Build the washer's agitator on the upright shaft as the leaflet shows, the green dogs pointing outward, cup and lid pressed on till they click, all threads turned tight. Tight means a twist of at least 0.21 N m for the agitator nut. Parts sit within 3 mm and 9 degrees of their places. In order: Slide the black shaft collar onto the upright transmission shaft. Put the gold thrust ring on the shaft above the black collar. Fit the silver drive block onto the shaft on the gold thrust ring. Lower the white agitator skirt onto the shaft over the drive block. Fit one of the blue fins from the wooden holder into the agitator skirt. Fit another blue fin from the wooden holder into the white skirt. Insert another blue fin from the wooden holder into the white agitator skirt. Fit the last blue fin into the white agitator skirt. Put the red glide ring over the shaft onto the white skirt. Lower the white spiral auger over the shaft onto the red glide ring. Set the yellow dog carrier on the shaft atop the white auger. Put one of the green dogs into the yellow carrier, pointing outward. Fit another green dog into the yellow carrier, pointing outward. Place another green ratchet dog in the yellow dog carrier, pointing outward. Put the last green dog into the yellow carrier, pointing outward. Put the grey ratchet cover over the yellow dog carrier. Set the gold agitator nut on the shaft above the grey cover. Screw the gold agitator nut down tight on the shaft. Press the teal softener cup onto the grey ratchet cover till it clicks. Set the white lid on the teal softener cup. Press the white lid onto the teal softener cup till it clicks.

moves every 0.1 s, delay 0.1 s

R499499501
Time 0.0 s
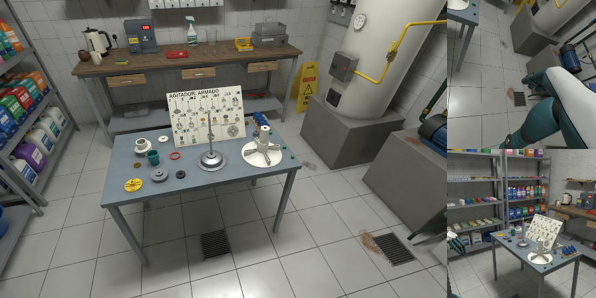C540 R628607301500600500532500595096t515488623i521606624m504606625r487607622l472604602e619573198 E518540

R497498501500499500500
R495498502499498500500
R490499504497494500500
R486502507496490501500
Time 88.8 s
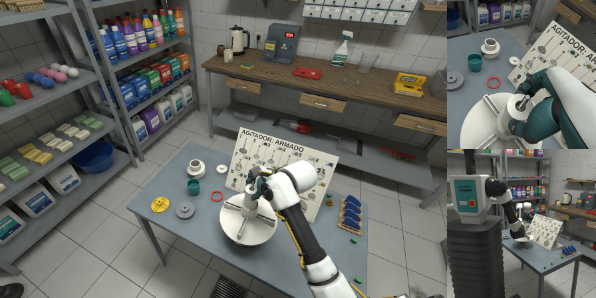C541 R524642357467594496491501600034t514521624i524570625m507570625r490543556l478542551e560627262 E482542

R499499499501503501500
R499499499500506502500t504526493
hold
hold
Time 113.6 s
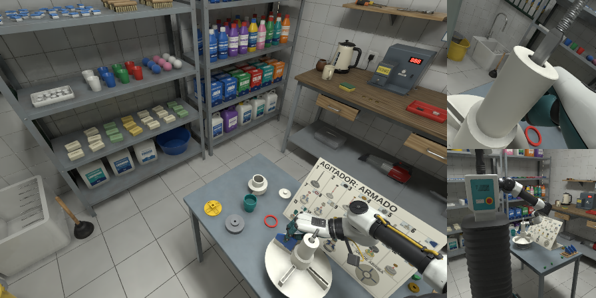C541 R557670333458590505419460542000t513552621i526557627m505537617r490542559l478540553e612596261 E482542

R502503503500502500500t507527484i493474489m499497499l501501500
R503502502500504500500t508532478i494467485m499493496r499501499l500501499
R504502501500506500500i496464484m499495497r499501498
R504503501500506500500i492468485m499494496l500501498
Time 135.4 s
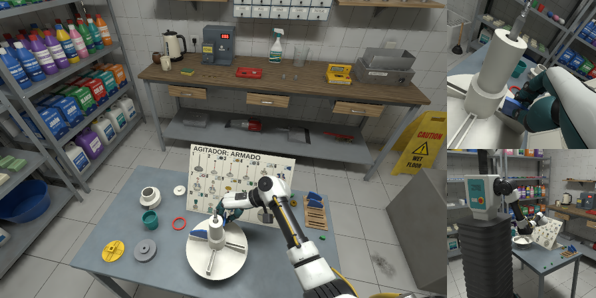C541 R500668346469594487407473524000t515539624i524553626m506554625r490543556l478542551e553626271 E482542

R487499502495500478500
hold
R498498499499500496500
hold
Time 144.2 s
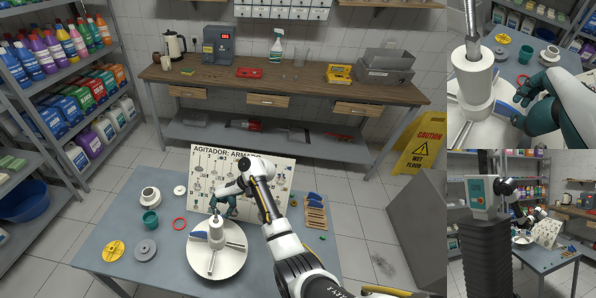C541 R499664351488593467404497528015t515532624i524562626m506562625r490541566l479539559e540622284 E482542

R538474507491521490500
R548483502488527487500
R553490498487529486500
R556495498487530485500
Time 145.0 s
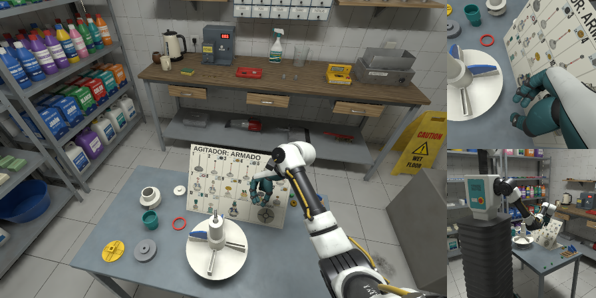C541 R534653354488586451444535575015t515532624i524562626m506562625r490541566l479539559e566618282 E482542

R564512504502525489500
R564515506506523491500
R562518509510521492500
R558521514513519492500
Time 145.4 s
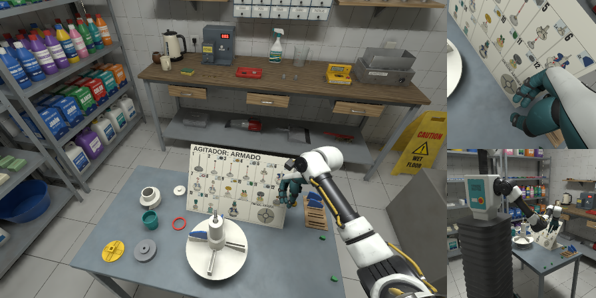C541 R559658355485588456477541589015t515532624i524562626m506562625r490541566l479539559e582613276 E482542

R555525518514517492500
R551528522515514492500
R550530525515513491500
R547531527515511489500
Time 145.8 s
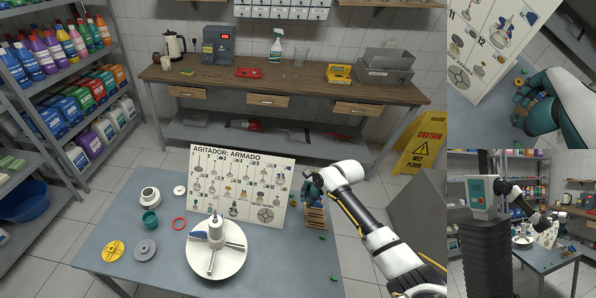C541 R581667363486596475502526597015t515532624i524562626m506562625r490541566l479539559e590609271 E482542

R545531528514510488500
R540529526512508487500
R533525522510506488500
R519515514507504491500
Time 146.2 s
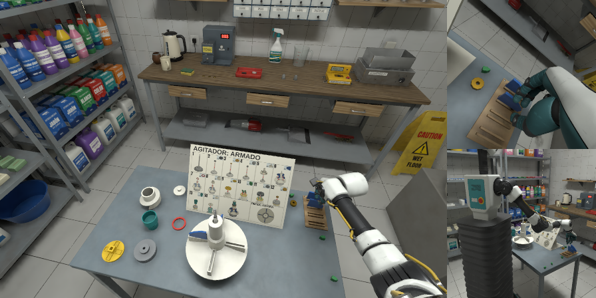C541 R599679373497600493518507598015t515532624i524562626m506562625r490541566l479539559e583612275 E482542

hold
R498500501
hold
hold
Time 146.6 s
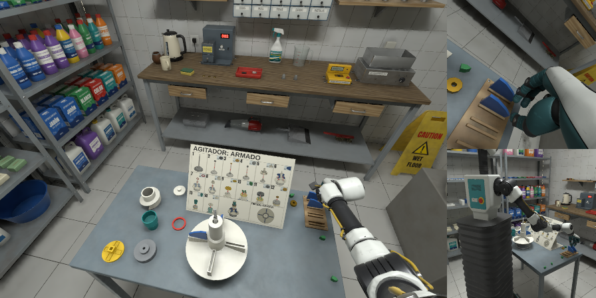C541 R605683377505600499522500598015t515532624i524562626m506562625r490541566l479539559e579613278 E482542

R496509502
R494520504500499500500
R492526504
R493522503
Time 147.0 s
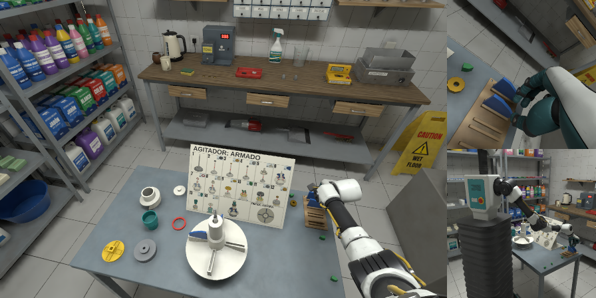C541 R604687378505600499522500598015t515532624i524562626m506562625r490541566l479539559e575614281 E482542

R495517502500500499500
R496513500
R497507499
hold
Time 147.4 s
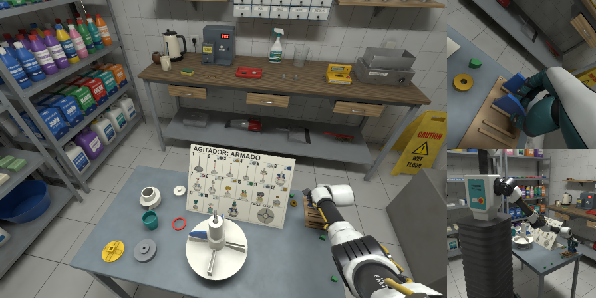C541 R602695379505600499521500598015t515532624i524562626m506562625r490541566l479539559e569613288 E482542

hold
hold
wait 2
R499497498
R499496498
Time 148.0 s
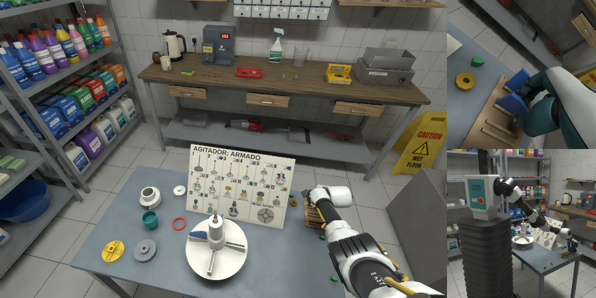C541 R602696379505600499521500598015t515532624i524562626m506562625r490541566l479539559e568612289 E482542

hold
hold
hold
Rt500505500i500494500m501495500
hold
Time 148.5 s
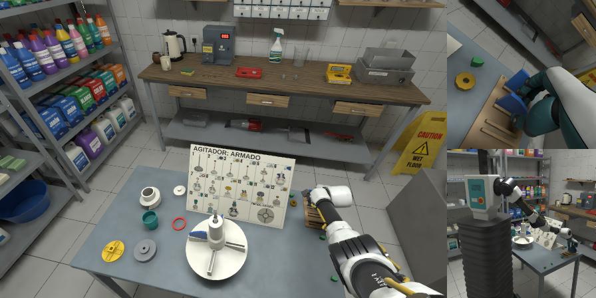C541 R602696379505600499521500598015t515532624i524562626m506562625r490541566l479539559e568613288 E482542

Ri500494500m500495500
Rt500504500i500494500m500494500
Rt500504500i500494500
Rt500499500i499498499m500494500
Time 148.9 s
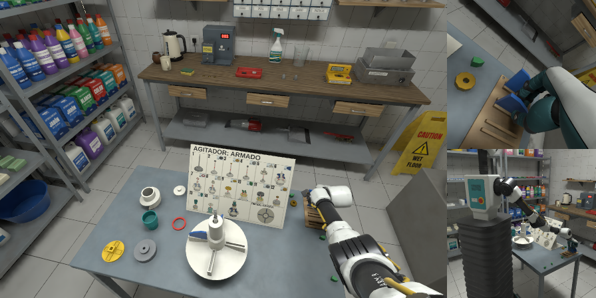C541 R602696379505600499521500598004t515536624i524555626m506556626r490541566l479539559e568613288 E482542

Rt501516494i497491496m499493496r500500499l500500499
Rt504532484i495484492m498487491r500500497l500500497
Rt507545474i495480489m498483488
Rt507542475i495479488r500500497l501500497
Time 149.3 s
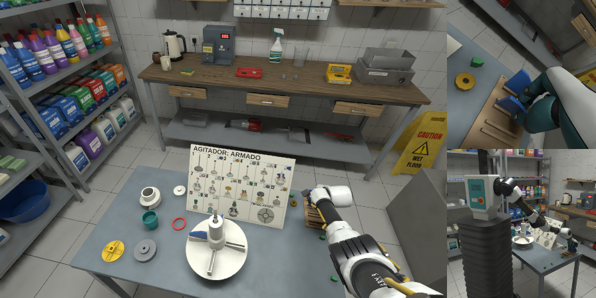C541 R602696379505600499521500598001t515537624i523552626m505553625r490541564l479539558e569613288 E482542

Rt507541476i496477488m500481489r500500497
Rl500501498
Rm498481488r500500497l500500498
hold
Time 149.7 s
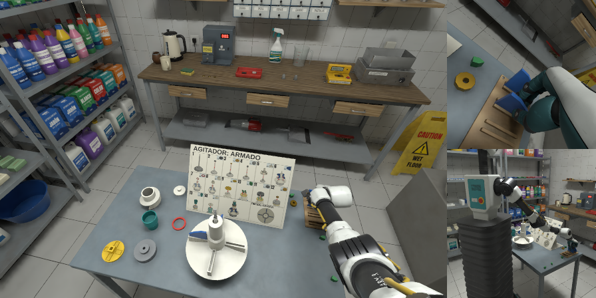C541 R602696379505600499521500598000t515539624i524553626m507554625r490540561l479540555e568613288 E482542

R499493499r500501497l500501498
R499483499
R499472496
R498463491502499499500r499501498l500501498
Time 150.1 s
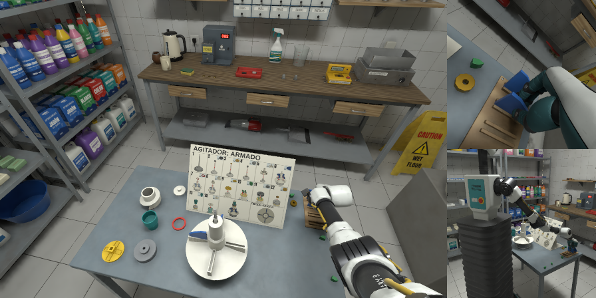C542 R602694379505600499521500598000t515539624i524553626m506554625r490541558l479541553e570613287 E482542

R497460483504498498500
R495460475506496496500
R492462467508494495500
R488464462509493494500
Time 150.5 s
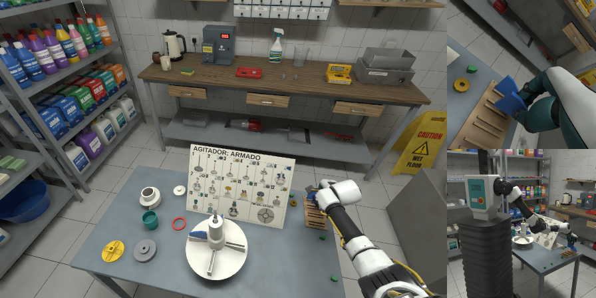C541 R602682376507600502520496598000t515539624i524553626m506554625r490542556l478542551e582615271 E482542

R485465459509493494500
R481469461507494494500
R480475466506495495500
R485485479
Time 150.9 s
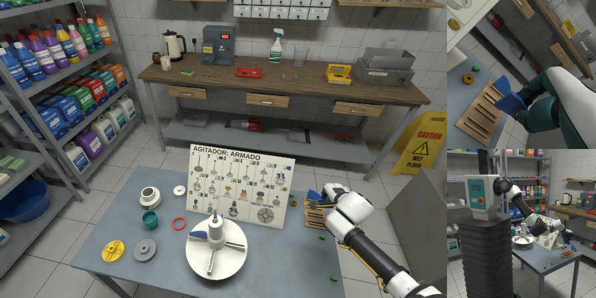C541 R596668360516598515510483598000t515539624i524553626m506554625r490542556l478542551e597608251 E482542

R492493492502498499500
hold
hold
hold
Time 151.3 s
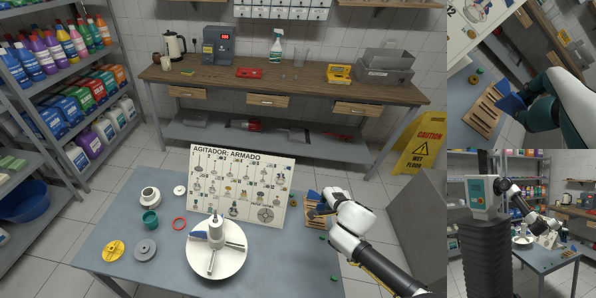C541 R593664355518596519506479598000t515539624i524553626m506554625r490542556l478542551e601604246 E482542

R499499500
hold
R499500501
hold
R499500501
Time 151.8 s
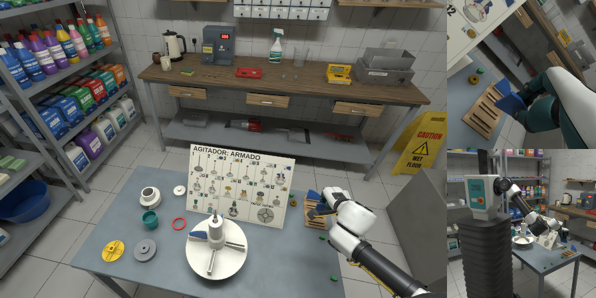C541 R593664355518596519506479598000t515539624i524553626m506554625r490542556l478542551e601604246 E482542

hold
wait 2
B500503500
B501511500
B502525500
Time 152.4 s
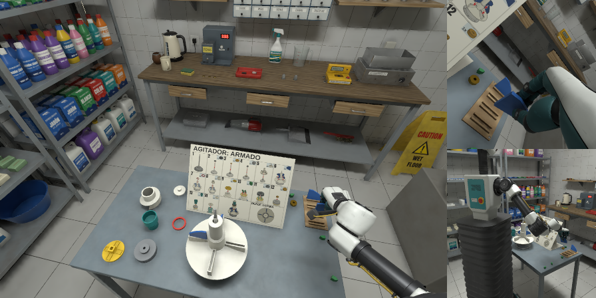C541 R593665356518596519506479598000t515539624i524553626m506554625r490542556l478542551e601605246 E482542

Rt505540477r500501500 B502539500
B503552501
B504560501
B504564500
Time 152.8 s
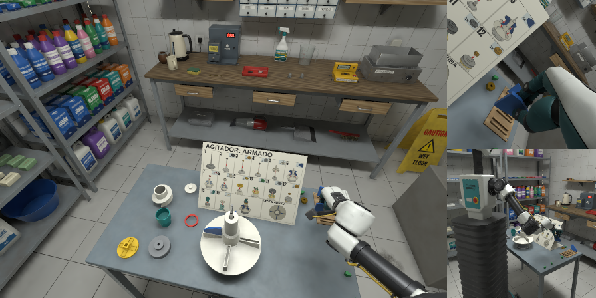C541 R591665355518596519506479598000t515539624i524553626m506554625r490542556l478542551e602605246 E482542

B504564500
B504562500
B503555500
B503546500
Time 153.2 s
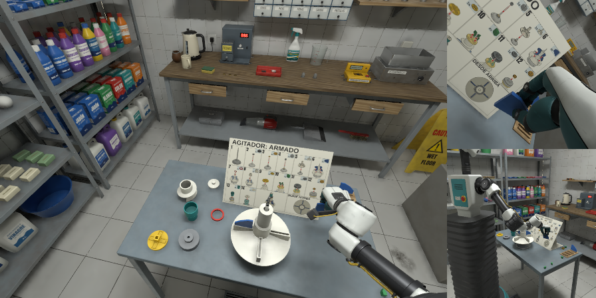C541 R593664356518596519506479598000t515539624i524553626m506554625r490543556l478542551e605605247 E482542

B502534500
B501521500
hold
hold
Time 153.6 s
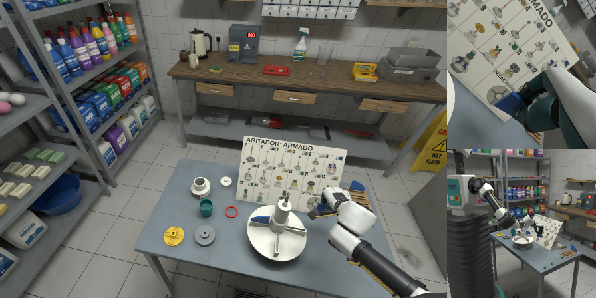C541 R595664356518596519506479598000t515539624i524553626m506554625r490543556l478542551e604605247 E482542

hold
hold
hold
hold
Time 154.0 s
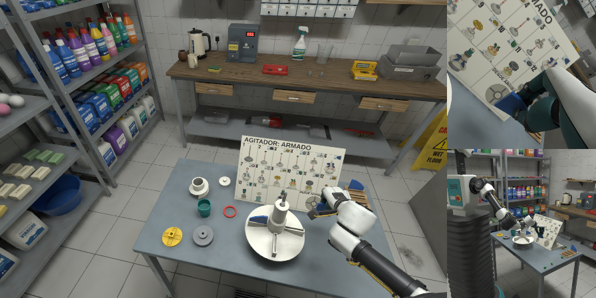C541 R593665356518597519506479598000t515539624i524553626m506554625r490543556l478542551e600604246 E482542

hold
hold
hold
hold
